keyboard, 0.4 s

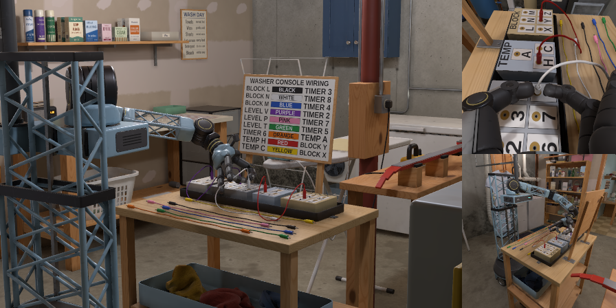R 58 515 2513, 63 59 -51, -64 2 -77, 14, tips 0 -19 158, 30 119 162, 0 18 160, -30 123 159. Base. Camera 607, 0 16 99, 100 1 0

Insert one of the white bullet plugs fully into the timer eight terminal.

> d6 r8 s5 x9 thumb 0 5 0 index 0 5 -4 middle 0 -5 0
